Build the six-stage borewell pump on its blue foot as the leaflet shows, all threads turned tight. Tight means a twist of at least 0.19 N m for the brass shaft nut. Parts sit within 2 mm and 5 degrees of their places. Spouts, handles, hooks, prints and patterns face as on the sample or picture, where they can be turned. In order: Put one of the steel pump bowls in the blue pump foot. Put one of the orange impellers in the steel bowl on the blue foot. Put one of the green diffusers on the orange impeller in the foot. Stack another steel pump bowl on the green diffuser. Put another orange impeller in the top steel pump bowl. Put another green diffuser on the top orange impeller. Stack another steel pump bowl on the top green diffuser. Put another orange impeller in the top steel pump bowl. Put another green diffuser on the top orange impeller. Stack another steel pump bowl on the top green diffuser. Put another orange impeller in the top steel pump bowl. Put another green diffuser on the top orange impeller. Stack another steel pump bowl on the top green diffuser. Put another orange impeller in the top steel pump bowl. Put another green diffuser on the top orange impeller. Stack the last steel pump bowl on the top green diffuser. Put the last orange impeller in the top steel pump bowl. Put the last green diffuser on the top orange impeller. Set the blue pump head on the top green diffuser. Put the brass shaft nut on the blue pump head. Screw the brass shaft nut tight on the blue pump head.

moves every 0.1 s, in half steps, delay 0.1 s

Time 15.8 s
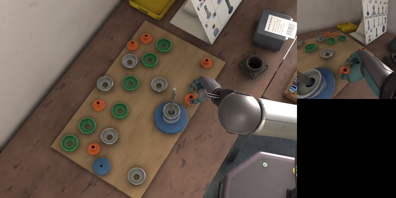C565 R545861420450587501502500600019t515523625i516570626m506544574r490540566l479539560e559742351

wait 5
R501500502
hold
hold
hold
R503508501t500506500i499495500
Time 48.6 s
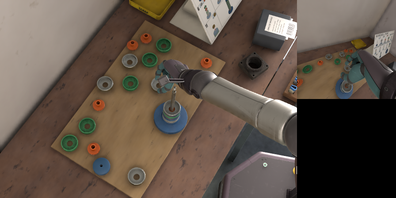C565 R512811406460591494484500599018t515524624i516569625m506543574r490540566l478539560e587711327

R389570520499500503500
R395578519499500506500
R399586518498502508500
R403590521498502508500
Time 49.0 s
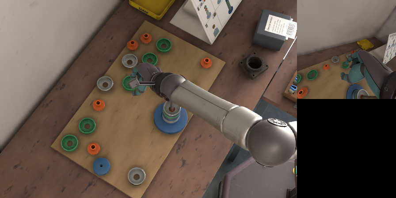C565 R492822409459591493484500599019t515523624i515571626m506543574r490540566l478539560e572727329

R408594520498504508500
R409596519498504508500
R414600518499504510500
R418602518499502510500
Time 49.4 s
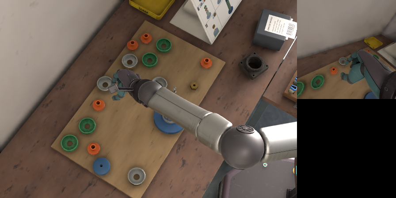C565 R476838412455589493486500599019t515523624i515571626m506543574r490540566l478539560e560746333

R432602516499502510500
R448594512
R467578508499502506500
R482556505
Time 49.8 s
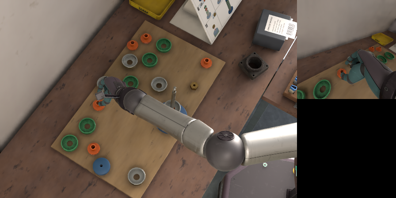C565 R464855414452587493487500599019t515523624i515571626m506543574r490540566l478539560e554768338

R492534503
hold
hold
hold
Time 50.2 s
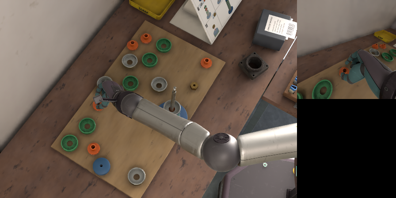C565 R462861414451587493487500599019t515523624i515571626m506543574r490540566l478539560e554776340

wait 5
R503506501t500504501i500495500
R503516501
R503522501t500504500i500494500
R504522502t500505500i500494500
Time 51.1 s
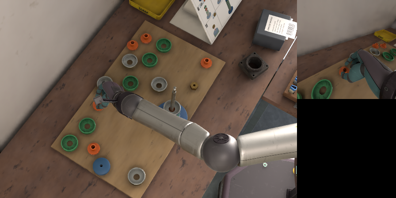C565 R462863414451587493487500599014t515527625i515567626m506543574r490540566l478539560e554777340

R504516502t499505500i500494500
Ri500494500
R501502502t500505500i501494500
Rt500502499i500497499
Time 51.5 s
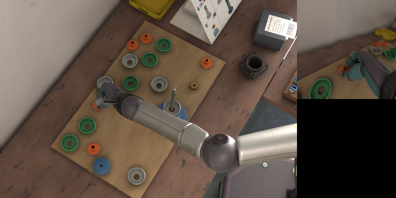C565 R462865414451587494487500599006t515531625i515561626m506543574r490540566l478539560e554780340

Rt501506498i501494498m500500499r500500499l500500499
Rt501511496i501490496m500500497r500500497l501500497
Rt501513496i502489496
Rm500500497r500500497
Ri502489496m500500497r500500497l501500498
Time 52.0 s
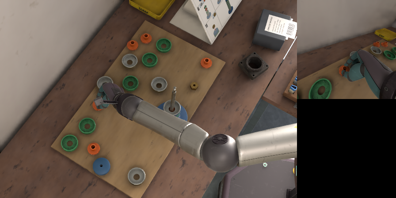C565 R462865414451587494487500599004t515532624i516559625m506544572r490540564l479539557e554780340

Rm500500497l501500498
Rm500500497r500500497l500500498
Rm500500497r500500497l500500498
R503490501
R503474501m500500497r500501498l500501498
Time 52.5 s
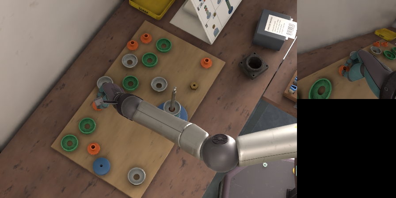C565 R462865414451587494487500599004t515532624i516559625m506544568r490540560l479539554e554780340

R509448499
R519416497t502512497m500500497r500501498l500501498
R538392496
R558382490500498500500
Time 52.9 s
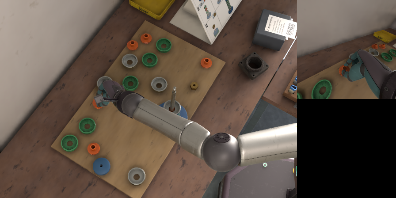C565 R463858414451587494487500599005t515532624i516559625m507544565r491541558l479540552e554773339

R578384487m500501499r499501499l500501499
R591390486502496499500
R599394483501496497500
R602398481499494498500r500502500
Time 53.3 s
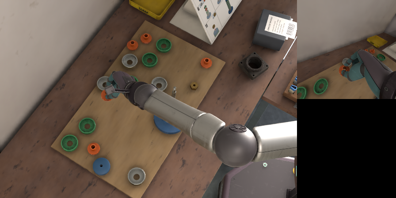C565 R474839412450587494486500599005t515532624i516559625m507545563r490541556l478541551e559748335

R603400482
R605402481499494498500
R608404482
R609406481500496500500
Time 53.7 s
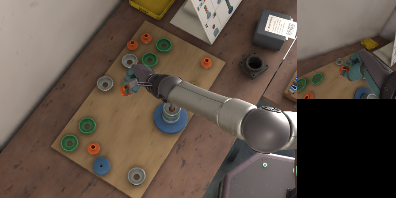C565 R491822409451587492484500599005t515532624i516559625m507545563r490543556l478542551e571724336

R610410482500496500500
R613412483500496500500
R610426482498496501500
R604446484
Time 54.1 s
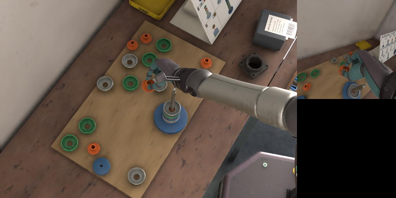C565 R509806406451587491481500598005t515532624i516559625m507545563r490543556l478542551e590706336

R587470486498498501500
R563490490
R539500494
R521502498
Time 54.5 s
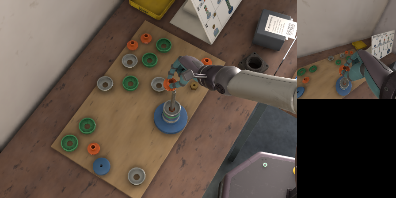C565 R525800403451586490480500598005t515532624i516559625m507545563r490543556l478542551e605697336

hold
hold
hold
R503508501
R503518501
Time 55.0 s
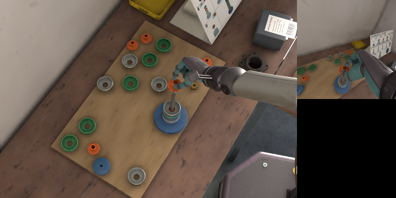C565 R527800402451587490480500598005t515532624i516559625m507545563r490543556l478542551e606696337

R504526502
R504530502
R503532501
R503532501
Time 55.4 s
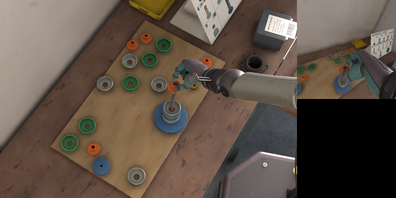C565 R527804402451587490480500598005t515532624i516559625m507545563r490543556l478542551e604696339

R503528501
R503522501
R503518501
R503516501
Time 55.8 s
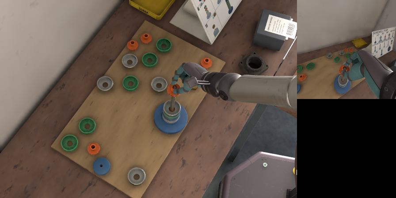C565 R527809402451586490480500598005t515532624i516559625m507545563r490543556l478542551e601697343

hold
hold
R503500501
hold
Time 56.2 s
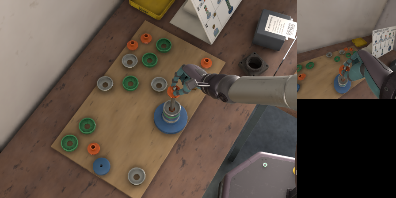C565 R527811402451587490480500598005t515532624i516559625m507545563r490543556l478542551e600698344

hold
R503512501
R503528501
R502552503
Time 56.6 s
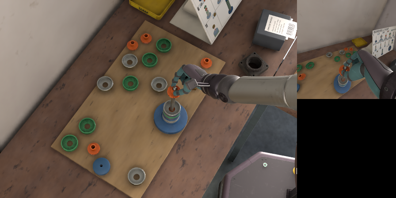C565 R527811402451587490480500598005t515532624i516559625m507545563r490543556l478542551e599698345

R501568502
R503578501
R503582501
R503582501
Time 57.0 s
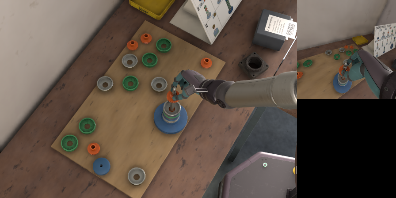C565 R527822402451587490480500598005t515532624i516559625m507545563r490543556l478542551e591702350

R503582501
R503574501
R503566501
R503548501
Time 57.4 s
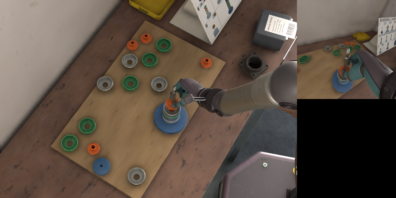C565 R527836402451587490480500598005t515532624i516559625m507545563r490543556l478542551e581711356

R503534501
R503520501
R503514501
R503508501
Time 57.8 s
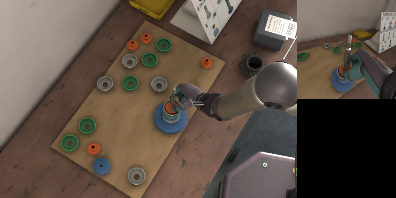C565 R527843402451586490480500598005t515532624i516559625m507545563r490543556l478542551e575716358

R503506501
hold
hold
hold
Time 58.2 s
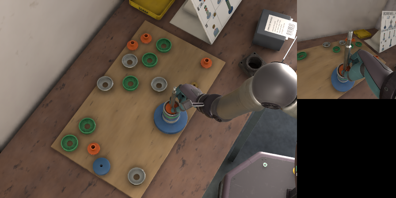C565 R527844402451587490480500598005t515532624i516559625m507545563r490543556l478542551e574717358

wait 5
R503500501t501506498i501495498
R503502501t501500500i500499500
R503500501t500498500i500502500
R501496502t500496500i500504500
R500488500t499490500i499511500m500500502r500499502l500499501
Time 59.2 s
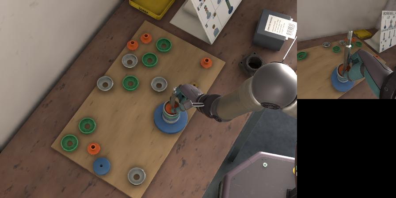C565 R527844402451587490480500598007t516531624i516560625m507545563r490543556l478542551e574717358

R503482501t499478500i499523500m500497504r500500504l501497503
R515480505t499474500i499527500m500500505r500499504l501498505
R529480512t500481500m500500506
R542480527m500500506r500497504l500500502
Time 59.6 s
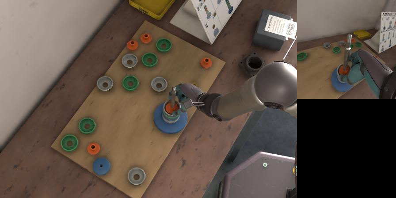C565 R527842402451586490480500598036t515511625i515582626m507543566r490543560l479539554e576716358

R541480545m500500505r500498505l500501503
R523486571m500500504
R497496593500502500500l500500503
R470506611r500500501
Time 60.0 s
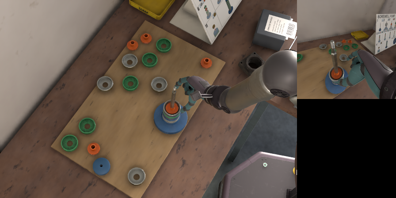C565 R533839409451587490480500598051t515502625i515591625m507544573r490540565l478540558e580712365

R454516619
R445524620
R442530619500502500500
R438534617
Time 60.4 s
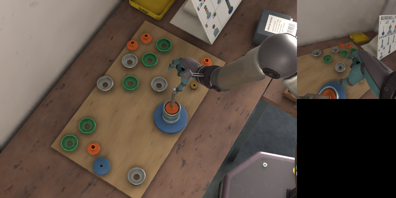C565 R526841428451587490480500598051t515502625i515591625m507544574r490540566l478539559e579717378

R437538616
R438542613501502502500
R441548606
R453556586
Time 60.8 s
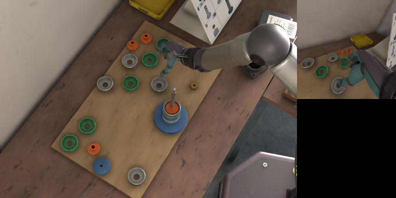C565 R516848448451587490481501598051t515502625i515591625m507544574r490540566l478539559e576728391

R466562561
R480554535
R491542515
hold
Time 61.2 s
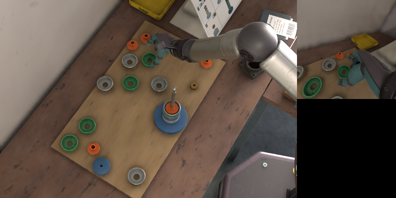C565 R509858460451587490482500598051t515502625i515591625m507544574r490540566l478539559e574741400

R502510499500502500500
hold
hold
hold
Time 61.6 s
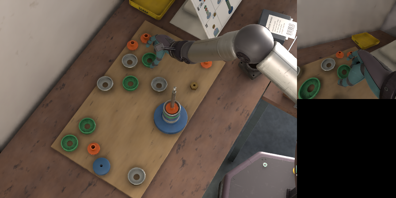C565 R508861461451587491482500598051t515502625i515591625m507544574r490540566l478539559e573744401

hold
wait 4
R502514499t500504500i500495500
R501528497
R501538497i500495500
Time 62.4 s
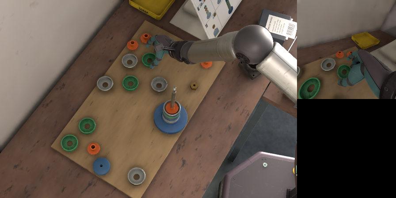C565 R508861461451587491482500598050t515503625i515590625m507544574r490540566l478539559e572745400

R502536499t500503500i500495500
R502526499t500503500i500495500
R503514501t500503500i500495500
Rt500503500i500495500
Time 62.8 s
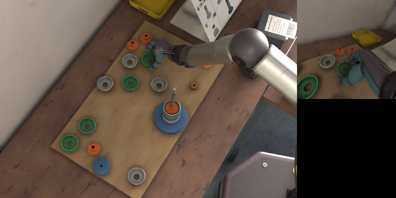C565 R508867460451587491482500598042t515507625i515583625m507544574r490540566l478539559e571750401

Rt500503500i500495500
Rt500503500i500495500
Ri500497500
Rt500507500i501493500m500500497r500501498l501500498
Rt500511499i501489498r500500497
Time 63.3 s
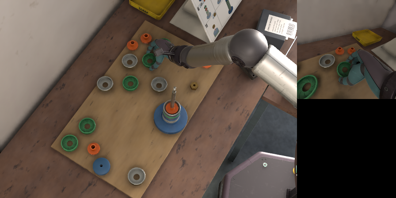C565 R508868461451587491482500598038t515509625i515579625m507544574r490540566l478539559e571751402

Rm500500497l501501497
Rt501513499i501488498m500500497r500500497
Rm500500497r500500497l500500498
Rm500500497r500500497l500500498
R502490499m500500497r500500497l500500498
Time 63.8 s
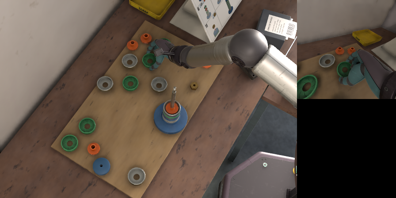C565 R508868460451587491482500598036t515510624i515578625m507544569r490540561l479540555e571751402

R501474497
R502446492m500500497r500501497l500501498
R506414484
R509390470m500500497l500501498
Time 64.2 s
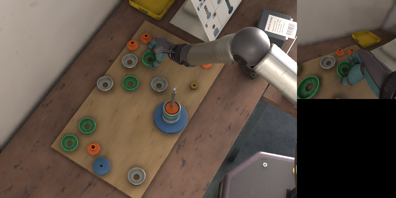C565 R508863460451587491482500598036t515510624i515578625m507544566r490541558l479541553e571748401

R514376452m500501498r499501499
R519374437
R521378426
R522382421r500501499
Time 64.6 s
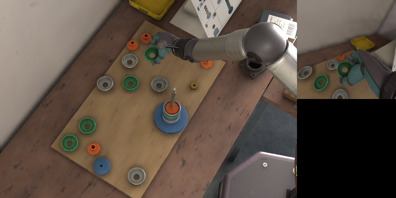C565 R510843452451587491483500598037t515510624i515578625m507545563r490542557l478541551e576730393

R523384418
R525384414
R527386413
R527388410
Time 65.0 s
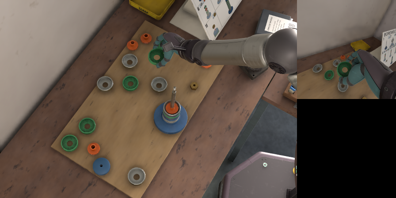C565 R514824438451587491483500598037t515510624i515578625m507545563r490542556l478541551e583713377

R528392408
R533404401
R539420393
R543446390
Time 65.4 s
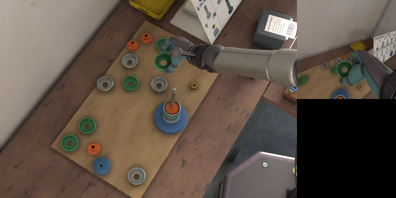C565 R519806422451587491483500598037t515510624i515578625m507545563r490542556l478541551e593701358

R542474396
R535496415
R525508440
R516510466
